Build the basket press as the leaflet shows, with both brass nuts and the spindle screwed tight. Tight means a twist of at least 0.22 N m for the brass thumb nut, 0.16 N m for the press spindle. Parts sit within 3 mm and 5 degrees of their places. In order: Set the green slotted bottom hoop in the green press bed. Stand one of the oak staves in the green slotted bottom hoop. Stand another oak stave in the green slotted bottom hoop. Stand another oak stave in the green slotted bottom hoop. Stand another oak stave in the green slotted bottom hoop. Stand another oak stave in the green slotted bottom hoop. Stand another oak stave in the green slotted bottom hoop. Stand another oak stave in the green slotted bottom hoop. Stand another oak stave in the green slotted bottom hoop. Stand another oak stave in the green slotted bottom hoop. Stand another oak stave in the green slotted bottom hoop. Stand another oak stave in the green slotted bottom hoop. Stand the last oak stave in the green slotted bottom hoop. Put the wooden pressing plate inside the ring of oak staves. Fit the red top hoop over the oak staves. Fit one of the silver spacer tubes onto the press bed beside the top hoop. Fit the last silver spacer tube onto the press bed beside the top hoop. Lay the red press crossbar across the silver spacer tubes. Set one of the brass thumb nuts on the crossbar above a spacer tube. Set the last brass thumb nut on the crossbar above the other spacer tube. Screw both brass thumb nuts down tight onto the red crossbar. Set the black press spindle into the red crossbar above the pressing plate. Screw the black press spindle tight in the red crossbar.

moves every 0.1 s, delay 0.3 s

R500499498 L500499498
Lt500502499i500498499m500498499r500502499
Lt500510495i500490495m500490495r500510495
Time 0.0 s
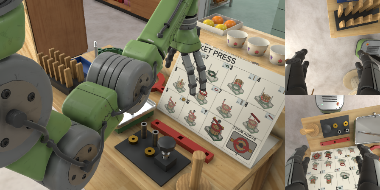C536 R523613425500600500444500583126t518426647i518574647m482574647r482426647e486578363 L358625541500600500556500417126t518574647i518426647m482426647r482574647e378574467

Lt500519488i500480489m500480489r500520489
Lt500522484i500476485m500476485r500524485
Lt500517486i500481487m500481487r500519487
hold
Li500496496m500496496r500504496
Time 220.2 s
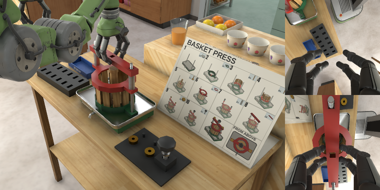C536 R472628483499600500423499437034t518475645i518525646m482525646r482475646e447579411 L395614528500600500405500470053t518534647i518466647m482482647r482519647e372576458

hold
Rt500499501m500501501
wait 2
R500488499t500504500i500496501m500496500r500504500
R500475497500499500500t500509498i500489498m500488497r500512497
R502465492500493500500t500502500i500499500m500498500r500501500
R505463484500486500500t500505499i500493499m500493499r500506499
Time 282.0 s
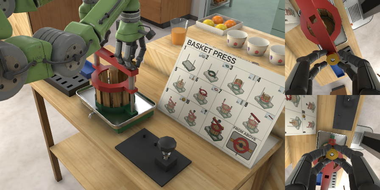C536 R489623462500600501430500429003t520491645i518510646m482508645r482491645e450580398 L455623504500600499402500478028t519522646i518478646m482478647r482522646e393570459

R499500499499556500500e501498501 Le502503501
R499500499499557500500i500500499r500499501
R500500498500557500500m500502501e501503502
R500500498500556500500e500501501
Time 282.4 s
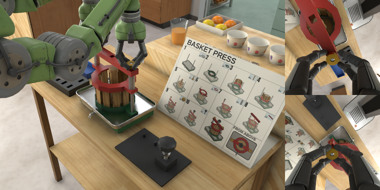C536 R489623462500600500400500505004t520490646i518511646m482509646r482490645e451583398 L455623504500600499402500478028t519522646i518478646m482478647r482522646e393570459

R499500498500556500500e500499501
R499500498500556500500i500499500e500500501
R499500498500557500500e500500501
R498500498500556500500e501500501
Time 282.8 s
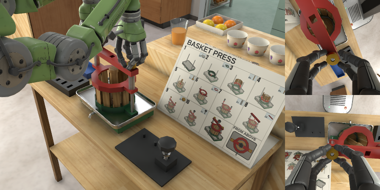C536 R489623462500600500436500577005t520490646i518511646m482509646r482491646e451583399 L455623504500600499402500478028t519522646i518478646m482478647r482522646e393571459

R498500498500556500500e500500501
R498500499500557500500i500499500e501500501
R498500499500557500500e501500501
R498500499500556500500
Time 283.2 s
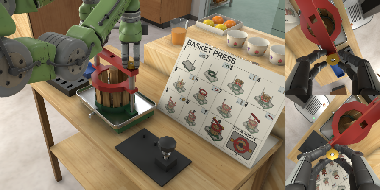C536 R489623462500600500515500599006t520490646i518512646m482510646r482491646e451583399 L455623504500600499402500478028t519522646i518478646m482478647r482522646e393571459

R498501499500556500500m500501500
R498501499500557500500
R499500499500556500500
R499500499501543500500
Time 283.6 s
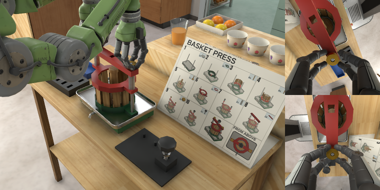C536 R489623462500600499584500555006t519490646i518512647m482510646r482491646e451584399 L455623503500600499402500478028t519522646i518478646m482478647r482522646e393571459

R499500500501522500500
R499500500500506500500
hold
hold
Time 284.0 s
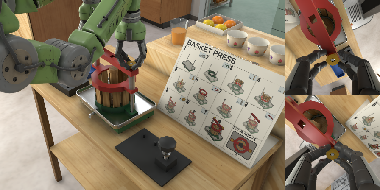C536 R489623462500600500599500488006t519490646i518512647m482510646r482491646e452587400 L455623503500600499402500478028t519522646i518478646m482478647r482522646e393571459

Rt499498501i500500499m500502501r500498501
R499500499500498500500t499494501i500504500m500506501r500493501
R499498499500494500500t499490501i500509500m500510501r500489501
R499496499500487500500t499490500i500509500m500511500r500489500
R499495499500471500500t500493500i500508500m500509500r500492500
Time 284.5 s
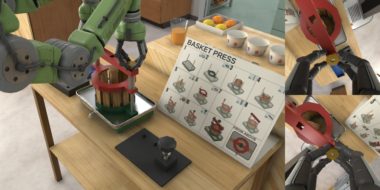C536 R489623462500600500599500486007t519489646i518512646m482510646r482490646e452588400 L455623503500600499402500478028t519522646i518478646m482478647r482522646e393571459

R499496499500456500500t500497500i500504500m500505500r500496500
R500497499500449500500m500502500
R500498499500447500500
R500499499501447500500t500501500m500499500
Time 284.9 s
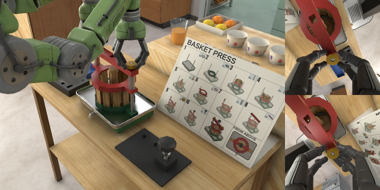C536 R489622462500600500598500518028t519478647i518522646m482522646r482478647e451586400 L455623504500600499402500478028t519522646i518478646m482478647r482522646e393571459

R499500499501448500500
R499500499500448500500
R499499499500447500500
R499499499500447500500
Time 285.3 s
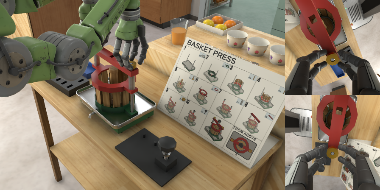C536 R489621462500600500557500582029t519478647i518523646m482522646r482478647e451583399 L455623504500600499402500478028t519522646i518478646m482478647r482522646e393571459

R500499499500447500500
R499499499500447500500
R499499499500447500500
R499500499500448500500
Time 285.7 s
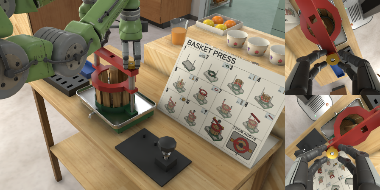C536 R489621462500600500482500598028t519478647i518523646m482522646r482478647e450580398 L455623504500600499402500478028t519522646i518478646m482478647r482522646e393571459

R500500498500448500500
R500499499500447500500
R499499499500447500500
R499499499500447500500
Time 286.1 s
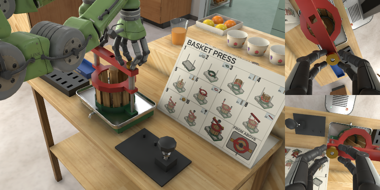C536 R489621462500600500418500557028t519478647i518523646m482522646r482478647e450576397 L455623504500600499402500478028t519522646i518478646m482478647r482522646e393571459

R499499499500447500500
R499499499501448500500
R499500499501447500500
R500500499500447500500
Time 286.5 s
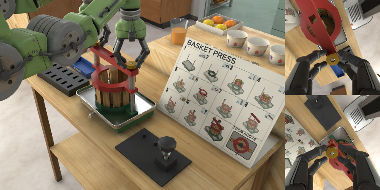C536 R489621462500600500402500481028t519478647i518523646m482522646r482478647e450572397 L455623504500600499402500478028t519522646i518478646m482478647r482522646e393571459

R500499499500447500500e500496501
R499499499501447500500
R499499499501448500500e500500500
R499499499500448500500e501502501
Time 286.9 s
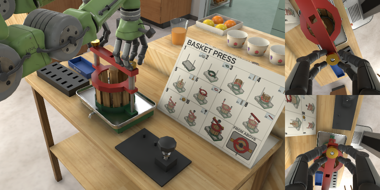C536 R489621462499600500444499417028t519478647i518523646m482522646r482478647e449569396 L455623504500600499402500478028t519522646i518478646m482478647r482522646e393571459

R500500499500451500500
R500503499500469500500
R499505499500488500500
R499504499
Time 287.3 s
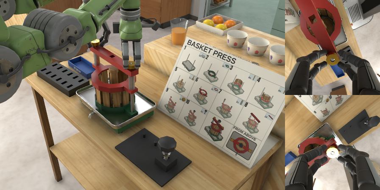C536 R489621462499600500518500402028t519478647i518523646m482522646r482478647e449569396 L455623504500600499402500478028t519522646i518478646m482478647r482522646e393572459

hold
hold
hold
Rt500506500i500495500m500495500r500506500
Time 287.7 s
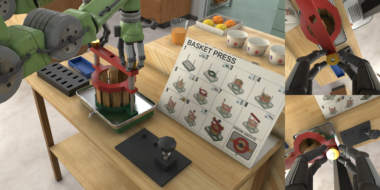C536 R489623462499600499537500407028t519478647i518523646m482522646r482478647e449569396 L455623504500600499402500478028t519522646i518478646m482478647r482522646e393571459

Rt500511500i500489500m500489500r500511500
Rt500505498i500494498m500494498r500506498
Rt500515493i500478491m500479491r500522490
Rt500501500i500501500m500497500r500503500
Rt500507498i500489497m500491498r500510497
Rt500518491i500473486m500476487r500526486
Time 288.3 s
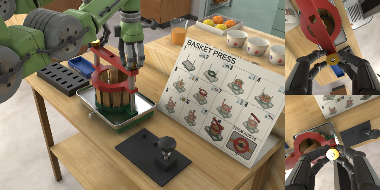C536 R489623462499600500537500407013t519486647i518516646m482514646r482485646e449569396 L455623504500600499402500478028t519522646i518478646m482478647r482522646e393572459

Rt500521488i500468481m500470482r500531481
R499499499500505500500t499518491i500473485m500476486r500526485
R499498500501512499500i500472484m500478488r500520489
R500498500500524500500t498519489i500469482m500477486r500522487
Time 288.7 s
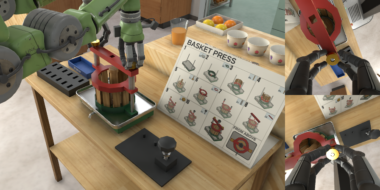C536 R489623462499600500536500407007t519489645i518513645m482510645r482489645e449569396 L455623504500600499402500478028t519522646i518478646m482478647r482522646e393572459

R500498500500540500500t498521488i500467480m500474484r500524486
R500498500500550500500t498522487i500466479m500473483r500525485
R500498500500554500500t498521488m500474484
R500498500500554500500i500467480r500524486
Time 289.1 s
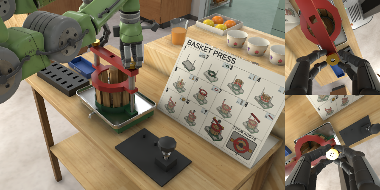C536 R489623462500600500518500402006t520490645i518512645m482507643r482494643e449570396 L455623503500600499402500478028t519522646i518478646m482478647r482522646e393572459

R500498499500554500500i501468481m501475485
R500498499500554500500t498520489r501523487
R500498499500553500500
R500498498500553500500
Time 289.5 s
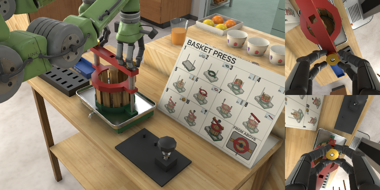C536 R489623462500600500445500417006t520490644i518512645m482507643r482494643e450574397 L455623504500600499402500478028t519522646i518478646m482478647r482522646e393571459

R500498498500554500500i501468481m501476485r501522487
R500498498500554500500i501469481m501477486r501522487
R500498498500554500500t498520489i501470482m501477486r501521488
R499498498500554500500
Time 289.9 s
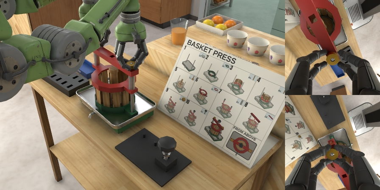C536 R489623462500600500402500481006t520490645i518512645m482507643r482494643e450579397 L455623504500600499402500478028t519522646i518478646m482478647r482522646e393572459

R499498497500554500500i501469481m501477486r501520488
R499498497500554500500i501469482m501477487r501520489e501502502
R498498497500554500500i501470482m501477487r501520489e501497501
R498498497500554500500t497519489i501470482m501477486r501520488e501497501
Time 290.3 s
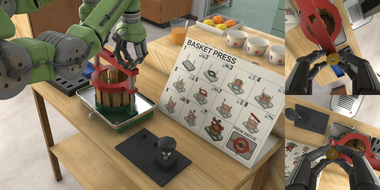C536 R489623462500600500418500557006t520490645i518512645m482507643r482494643e451583398 L455623504500600499402500478028t519522646i518478646m482478647r482522646e393572459

R498498498500554500500i501470482m501477486r501519489
R498498498500554500500t498519490i501470483m501477487r502519490e501501503
R497498498500554500500t498520489i501470482m502476486r502519489e501499501
R497498498500543500500t498522488i502469481m502475485r502520489
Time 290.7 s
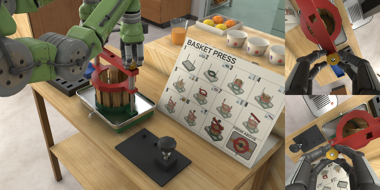C536 R489624462500600500484500599006t520490645i518512645m482507644r482495643e451583398 L455623504500600499402500478028t519522646i518478646m482478647r482522646e393571459

R497498499500522500500i502470481m502475484r502518489
R497498499i502470481m500473483r502516490
Ri502470481r502515491
Rt498524487i502469481r502515491
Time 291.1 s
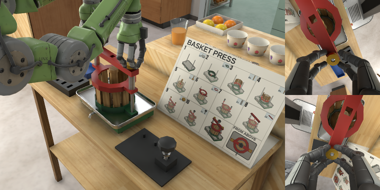C536 R490624462500600500554500584007t519488645i518511644m482508644r482497643e451584399 L455623503500600499402500478028t519522646i518478646m482478647r482522646e393571459

R497498499500505500500i502469481r502516491
R496498499500511500500i502469481r502515491
R496498499500513500500i502470482r500522485
Ri502470481m500472482
